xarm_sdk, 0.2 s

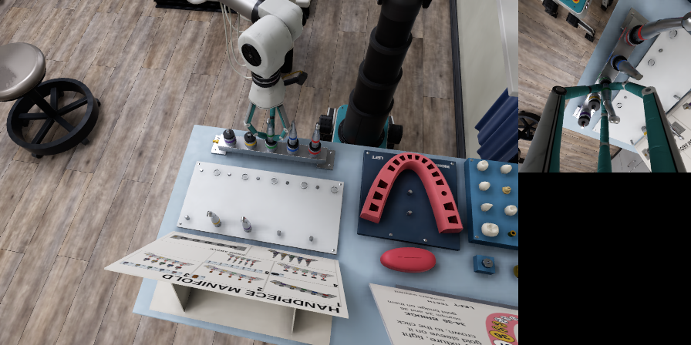R 418 -287 86, 4 1 -100, 100 2 4, 13, tips 0 -10 198, 13 8 199, -12 7 199. Base. Camera 905 -146 868, -42 -17 -89, -22 97 -8
arm.set_servo_cartesian([418.0, -287.3, 86.1, 177.7, -0.2, 91.3])
arm.set_gripper_position(63)
arm.move_thumb(0.0, -10.4, 198.2)
arm.move_index(12.7, 7.9, 199.0)
arm.move_middle(-11.6, 6.6, 198.6)
base.move(0.0, 0.0, 0.0)

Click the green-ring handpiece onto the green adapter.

arm.set_servo_cartesian([418.1, -287.3, 86.9, 177.7, -0.2, 91.3])
arm.set_gripper_position(0)
arm.move_thumb(0.0, 0.7, 194.2)
arm.move_index(-3.2, -2.2, 192.1)
arm.move_middle(2.5, -1.4, 192.7)
base.move(0.1, 0.1, 0.0)
